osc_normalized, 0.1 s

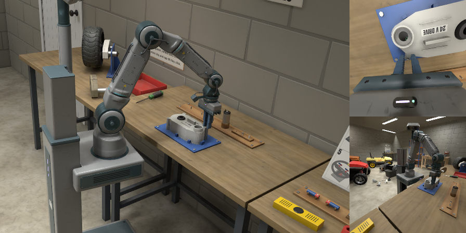R 494 -98 81, -1 1 -100, -8 100 1, 17. Base. Camera -497 -1463 888, 47 78 -42, 87 -48 7

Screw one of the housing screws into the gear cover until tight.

[0.003, 0.005, 0.003, 0.001, -0.001, 0.329, 0.68, 0.000, 0.000, 0.000]
